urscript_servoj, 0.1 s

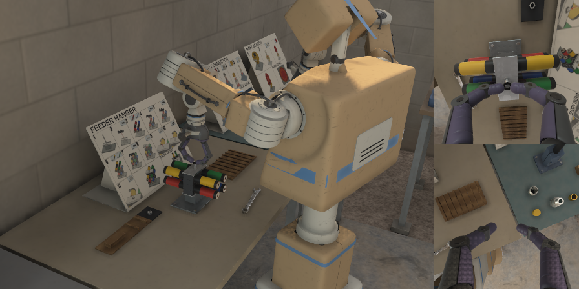R joints 130 57 -121 128 -75 -1 -104, 387 -367 243, 34 -6 -94, -17 -99 0, 34, tips 0 -26 146, 0 25 146. L joints 104 7 -115 85 -68 15 2, 413 119 141, 0 0 -100, 97 23 0, 9, tips 0 14 131, 0 -11 131. Torso joints 589. Base. Camera -615 1138 894, 61 -67 -43, -72 -69 4
servoj([2.2721, 0.9986, -2.1125, 2.2256, -1.3165, -0.0224, -1.8072]) # right
rq_move(186) # right
set_thumb([0.000, -0.026, 0.146]) # right
set_index([0.000, 0.025, 0.146]) # right
servoj([1.8182, 0.1139, -2.0059, 1.4907, -1.1819, 0.2651, 0.0401]) # left
rq_move(237) # left
set_thumb([0.000, 0.014, 0.131]) # left
set_index([0.000, -0.011, 0.131]) # left
set_torso([0.589])
set_base([0.000, 0.000, 0.0000])

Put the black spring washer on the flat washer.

rq_move(187) # right
set_thumb([0.000, -0.025, 0.146]) # right
servoj([1.8109, 0.1127, -2.0076, 1.4906, -1.1781, 0.2578, 0.0419]) # left
rq_move(255) # left
set_thumb([0.000, 0.011, 0.128]) # left
set_index([0.000, -0.006, 0.128]) # left
set_base([0.000, 0.000, -0.0002])
